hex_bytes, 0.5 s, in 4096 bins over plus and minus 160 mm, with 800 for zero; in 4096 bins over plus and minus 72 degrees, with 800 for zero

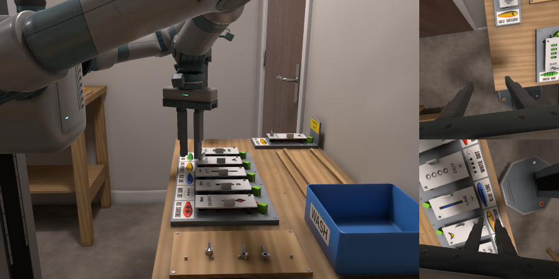R -47 303 906, 0 100 0, -92 0 40, 28. L -21 215 1232, -1 100 0, 5 0 -100, 80. Base. Camera 350, 0 28 96, 100 0 0

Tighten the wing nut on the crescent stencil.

64986A80780080A741C967FE7FC8008008008005F5800800800
